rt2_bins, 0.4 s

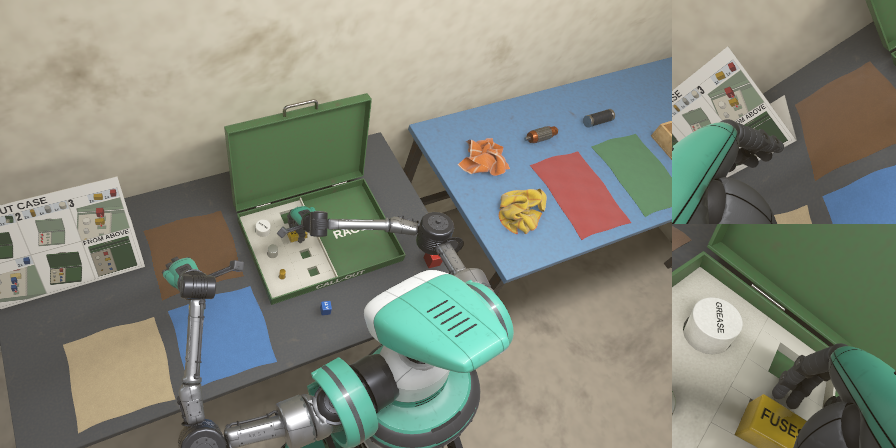R 620 -35 41, 0 0 -100, 98 -19 0, 44, tips 15 17 125, 24 76 126, 6 76 125, -10 40 63, -22 39 56. L 481 363 284, 0 -1 -100, -100 0 0, 96, tips 15 12 123, 21 -106 124, 4 -106 125, -13 -107 122, -28 -104 102. Base. Camera -191 549 1637, 41 -37 -83, -53 -84 12

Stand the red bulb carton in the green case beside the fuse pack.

0 128 127 130 128 128 128 139 128 128 128 128 128 128 128 128 128 128 128 129 129 128 130 128 128 128 128 128 128 0 128 128 128 128 128 128 128 128 128 128 128 128 128 128 128 128 128 128
